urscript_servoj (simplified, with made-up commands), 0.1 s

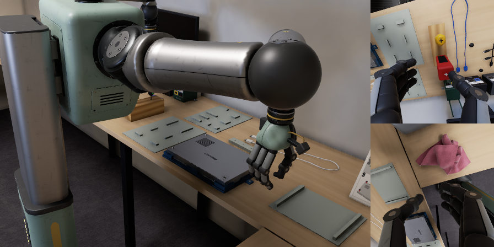R joints 138 78 -138 134 -84 6 -37, 355 -377 1033, 0 -1 -100, -100 0 0, 36, tips 0 -28 145, 23 26 146, 0 26 147, -23 26 147. L joints 120 70 -127 74 -84 12 -2, 488 593 1039, 0 -1 -100, 8 100 -1, 66, tips 0 43 145, 23 -41 147, 0 -41 147, -23 -41 146. Torso joints 801. Base. Camera -230 -948 1532, 46 78 -42, 87 -50 2
right: servoj([2.4145, 1.3586, -2.4009, 2.3417, -1.4663, 0.1109, -0.6475])
right: rq_move(183)
right: set_thumb([0.000, -0.028, 0.145])
right: set_index([0.023, 0.026, 0.146])
right: set_middle([0.000, 0.026, 0.147])
right: set_ring([-0.023, 0.026, 0.147])
left: servoj([2.0865, 1.2194, -2.2098, 1.2995, -1.4659, 0.2174, -0.0391])
left: rq_move(121)
left: set_thumb([0.000, 0.043, 0.145])
left: set_index([0.023, -0.041, 0.147])
left: set_middle([0.000, -0.041, 0.147])
left: set_ring([-0.023, -0.041, 0.146])
set_torso([0.801])
set_base([0.000, 0.000, 0.0000])

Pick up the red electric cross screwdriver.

right: servoj([2.4153, 1.3597, -2.4009, 2.3419, -1.4676, 0.1108, -0.6481])
right: rq_move(184)
right: set_middle([0.000, 0.025, 0.147])
left: servoj([2.0420, 1.1861, -2.2043, 1.1382, -1.4596, 0.2387, 0.0348])
left: set_ring([-0.023, -0.040, 0.146])
